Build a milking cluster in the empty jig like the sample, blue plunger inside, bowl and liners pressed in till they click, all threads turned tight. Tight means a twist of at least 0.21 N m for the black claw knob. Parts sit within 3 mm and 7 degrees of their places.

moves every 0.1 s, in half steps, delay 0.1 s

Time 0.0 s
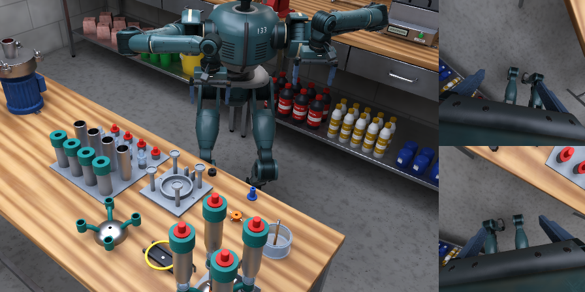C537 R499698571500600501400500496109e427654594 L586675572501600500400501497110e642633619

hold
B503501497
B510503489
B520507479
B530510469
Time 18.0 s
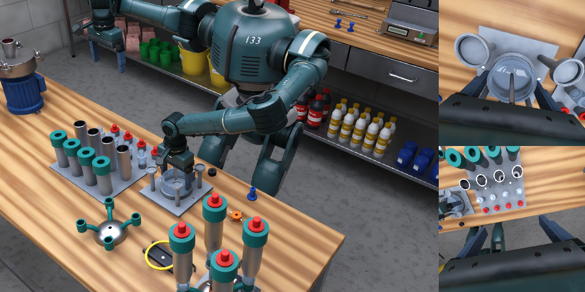C537 R417660560501600500419500558109e408632630 L474728499500600499421501561091e534641468

L500500500
L500498500
hold
hold
L500498500502500499513
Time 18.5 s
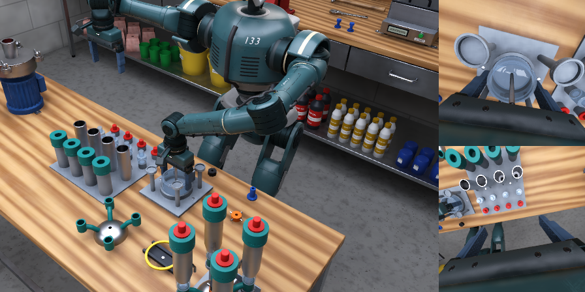C537 R416660559501600500419501558109e408632630 L474728499500600499421501561091e534641468

hold
hold
hold
L501488502
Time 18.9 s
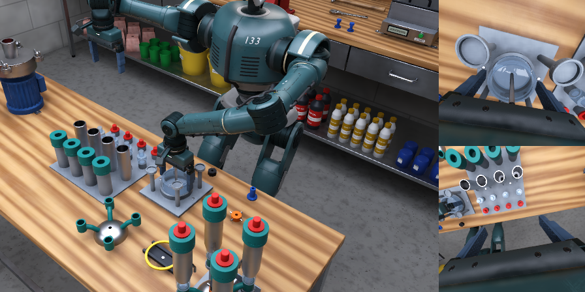C537 R416660559501600500419500558109e408632630 L474727499500600499421501561104e534641468

L501466502
L503442500500496500500
L509420498500488500500
L524414498500484500492
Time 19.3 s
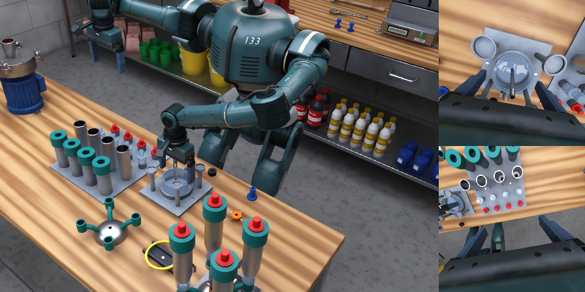C537 R416660559501600500419501558109e408632630 L475715499500600499418501557104e537634467

L544420498500482500500e549440484
L565440494500482500469e563452480
L583466492500482500500e575470478
L595492493502482499463
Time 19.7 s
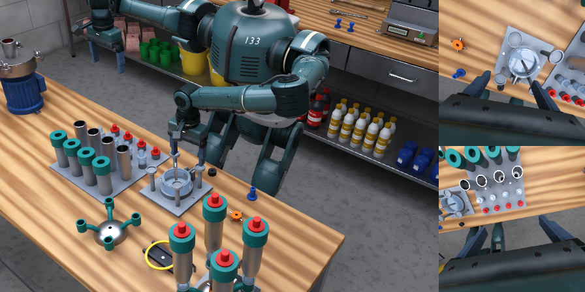C537 R416660559501600500419501558109e408632630 L486703498500600499412500547083e546625464

L596512492502482499500
L595524493499480498466
L592532493499480498500
L589538493502482499500
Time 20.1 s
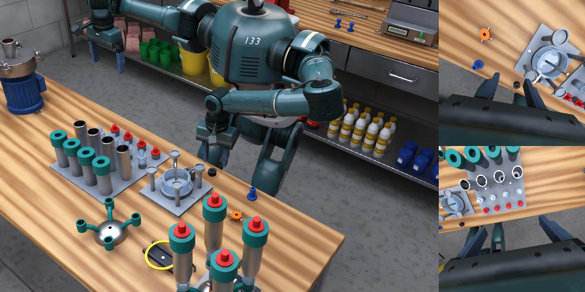C537 R416660559501600500419501558109e408632630 L507705497500600499406500534047e564624460

L589544493502482499500
L586548495499482498500e577524500
L582550493499482498500
L567550495500484500500e574544510
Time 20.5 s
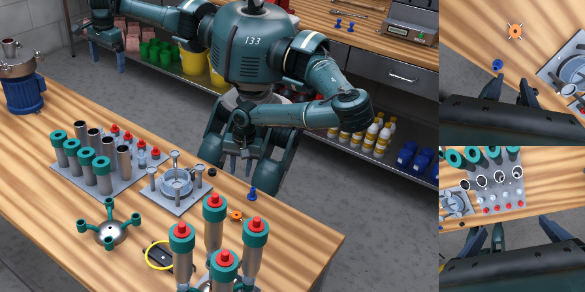C537 R416660559501600500419501558109e408632630 L528717495500600499402500519035e586631459

L549546497500488500500e557550511
L529534497500492500500e532532508
Le510508502
L502502499
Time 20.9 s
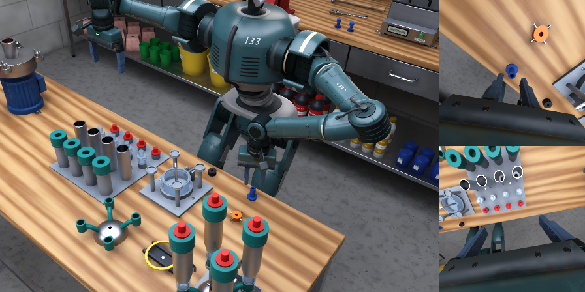C537 R416660559501600500419501558109e408632630 L535724495500600500401500513035e595638461

L500500500
hold
L500508500
L499522498499500498500
L499532498
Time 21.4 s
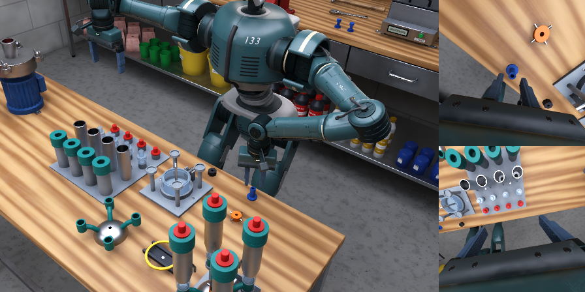C537 R416660559501600500419501558109e408632630 L535725495500600499401500513035e594639461

L499534498e496532501
L500526500e505532503
L500512500
hold
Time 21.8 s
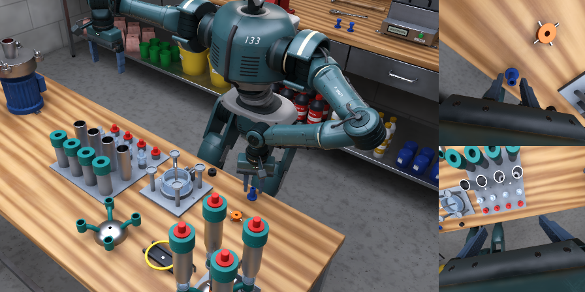C537 R416660559501600500419500558109e408631630 L535731494501600499401501513035e593644461

L500500500
L500500500500500500465
hold
hold
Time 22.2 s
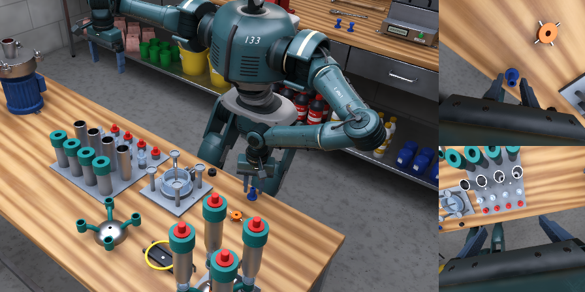C537 R416660559501600500419500558109e408631630 L535731494501600499401501513032e593644461

hold
hold
hold
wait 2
L497478500500496500500
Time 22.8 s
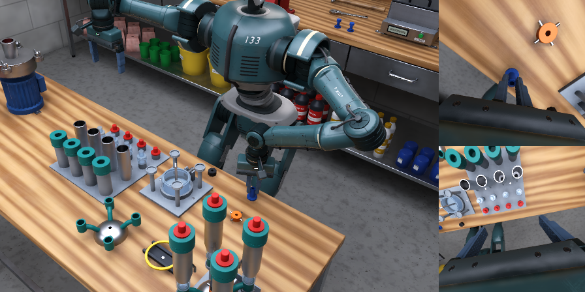C537 R416660559501600500419501558109e408631630 L535731494501600499401501513017e593644461

L490452500500492500500
L471434503500488500500
L453428505502482499500
L435432506502480499500
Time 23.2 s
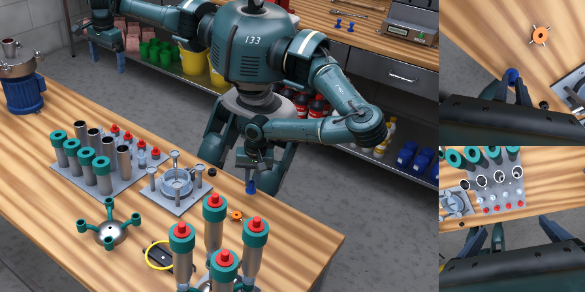C537 R416660559501600500419500558109e408631630 L531720495500600499400501505017e590639460

L423440506500480500500
L418448507500482500500e415470494
L414452508500482500500
L413456506500480500500
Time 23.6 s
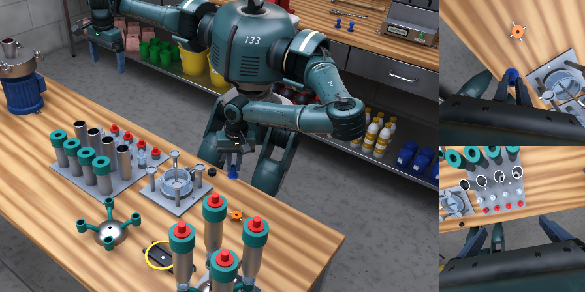C537 R416660559501600500419500558109e408632630 L516709496501600499400501492017e577634458

L410460506500480500500
L408466507498480501500
L407468508498480501500
L405472507500480500500
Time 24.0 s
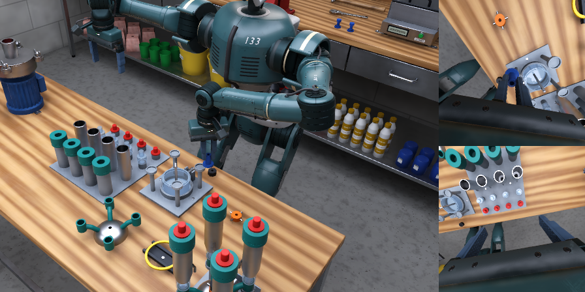C537 R416660559501600500419500558109e408632630 L496700497502600499403501477017e558630460

L410480506501482502500
L427494505500486503500
L448506503498488501500e458498518
L473508501
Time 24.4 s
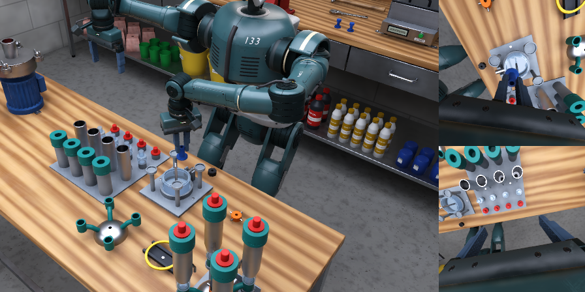C537 R416660559501600500419500558109e408632630 L476696499501600499407501463017e540629466

hold
hold
hold
hold
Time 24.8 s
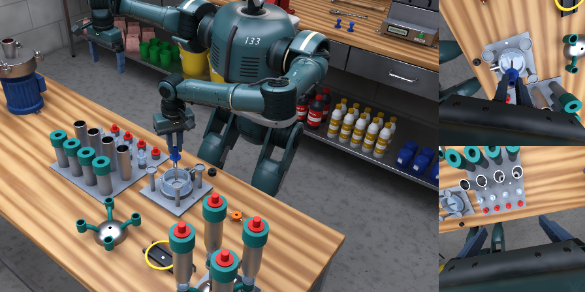C537 R416660559501600500419500558109e408632630 L474697499501600499408501461017e539629466

hold
L500514500501500502500
L502526499
L502532499
L500528500
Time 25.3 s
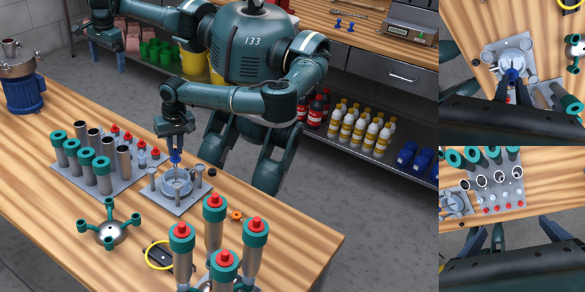C537 R416660559501600500419501558109e408632630 L474699499501600499408500461017e540631466

L498516501
L500506500
hold
hold
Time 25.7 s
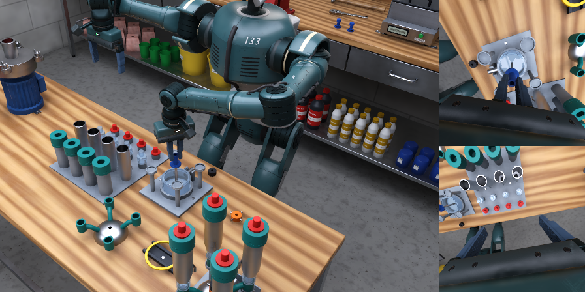C537 R416660559501600500419500558109e408632630 L474703499500600499408500461017e539633466

L500512500
L500524500
L500536500
L500544500
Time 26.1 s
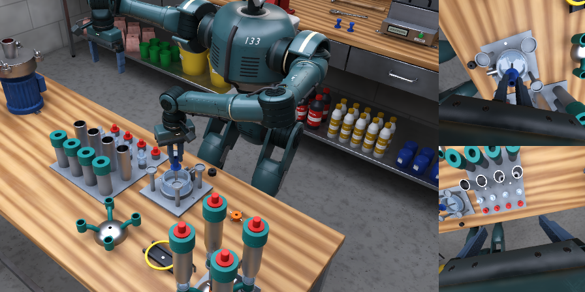C537 R416660559501600500419500558109e408632630 L474708499501600499408500461017e539636466

L500554500
L500560500
L500562500
L500556500
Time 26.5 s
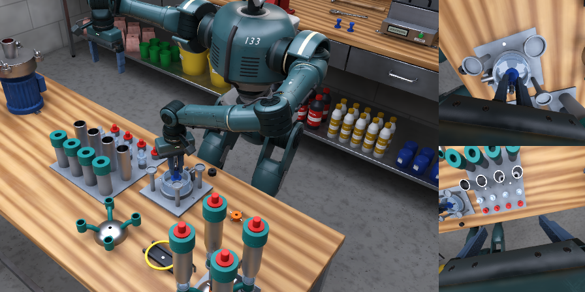C537 R416660559501600500419500558109e408632630 L474719499501600499408501461017e538641466

L500544500
L500530500
L500516500
hold
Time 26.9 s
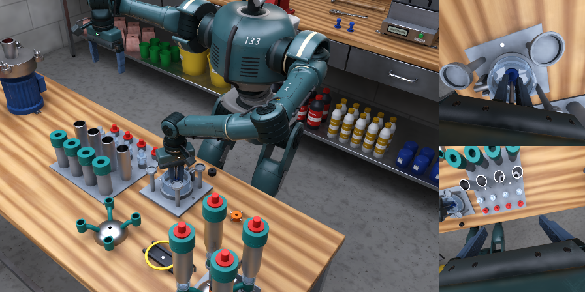C537 R416660559501600500419500558109e408632630 L474728499501600499408500461017e537647467

hold
hold
L500504500501500502510
hold
hold
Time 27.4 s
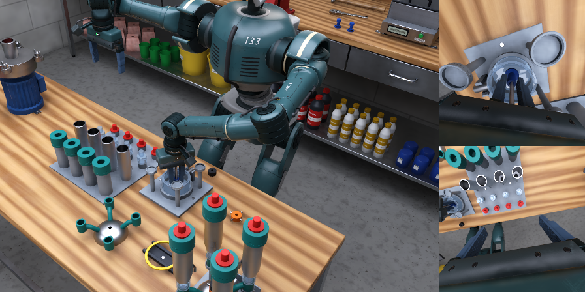C537 R416660559501600500419500558109e408632630 L474728499500600500408500461027e537647467

hold
L500482500
L500454500
L499426498
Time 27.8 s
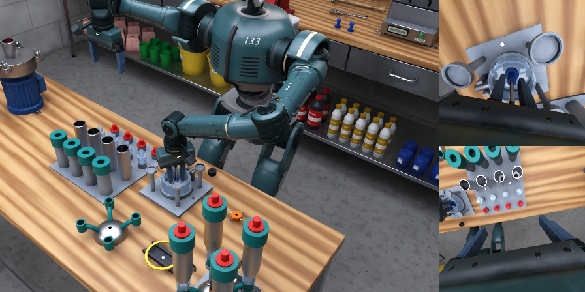C537 R416660559501600500419501558109e408632630 L474724499500600500408500461027e537644467

L500406500
L499398493502492499500
L499402483503480500500e516446495
L499422460504472502505e527454492
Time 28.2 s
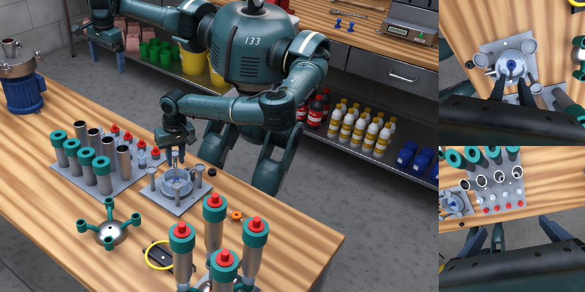C537 R416660559501600500419501558109e408632630 L474702497499600501411500455027e541633465

L498454430504466502500e536480487
L495486407505464503529e533502487
L494512400505464503500
L495528401505464503540
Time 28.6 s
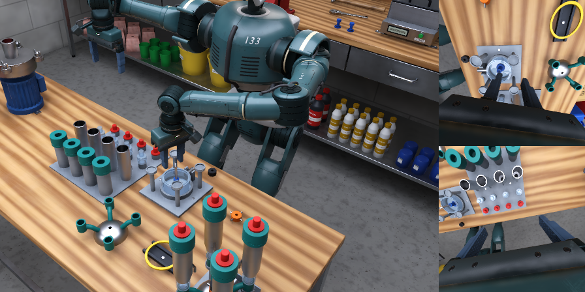C537 R416660559501600500419500558109e408632630 L473697479496600504426500433049e548632462

L494538403504462505538
L495544404504462505540
L495548407502464506540
L496552408502464506534
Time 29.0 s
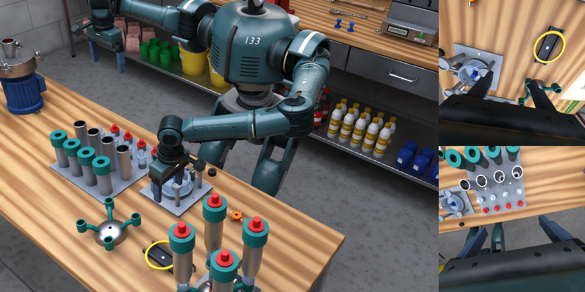C537 R416660559501600500419500558109e408632630 L472707458491599506447500415085e550639461

L494554410502464506500
L494560415501462504500
L493566421499462506500
L493566434499466506500
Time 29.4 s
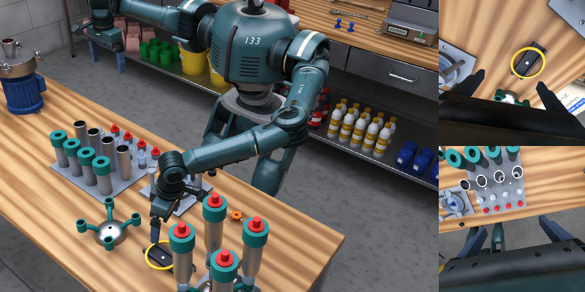C537 R416660559501600500419500558109e408632630 L471718441487599505470501405110e548645462

L495560455499474506500
L497544477498482504500
L498520491
hold
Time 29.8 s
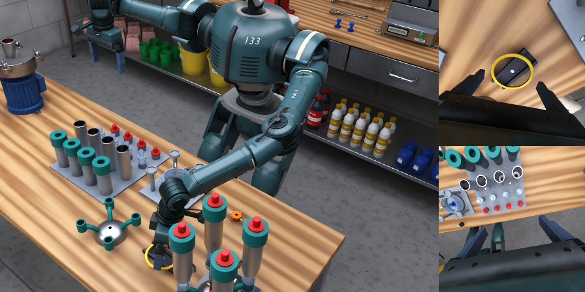C537 R416660559501600500419500558109e408632630 L471729432483599502488500401110e543654465

L498500501
hold
L498504501
L497512503
L498518504
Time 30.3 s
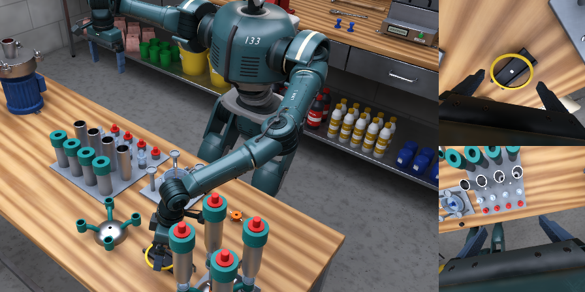C537 R416660559501600500419500558109e408632630 L470730432483599501487499401110e543654466

L500518503
L502520499
L502524499
L500520500
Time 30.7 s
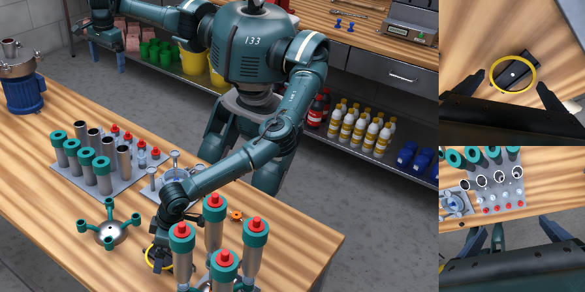C537 R416660559501600500419500558109e408632630 L470733433483599501487499401110e542656467

hold
hold
L500500500500500500497
L500500500
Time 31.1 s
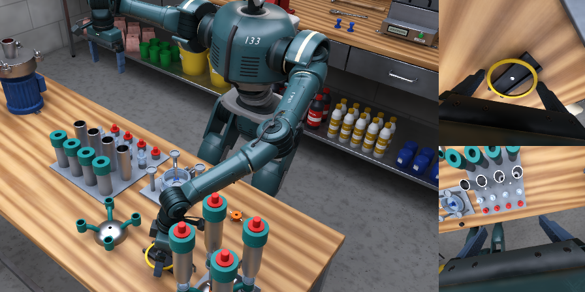C537 R416660559501600500419500558109e408632630 L470736433483599501487499401110e541658467

L500500500500500500497
hold
L500500500500500500497
hold
